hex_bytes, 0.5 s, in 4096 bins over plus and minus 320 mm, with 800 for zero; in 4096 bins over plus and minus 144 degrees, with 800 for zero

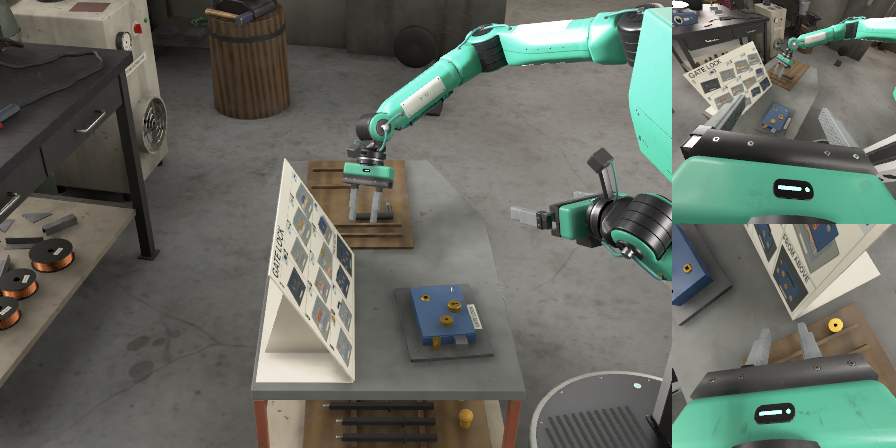R 48 1059 1612, -14 83 -54, -94 5 32, 40. L 325 703 1093, -40 37 84, 91 4 41, 110. Base. Camera 1152, -1 56 83, 100 1 0

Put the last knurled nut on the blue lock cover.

794A3987C83680D77CA227FE7FE7FF800800800000800800800
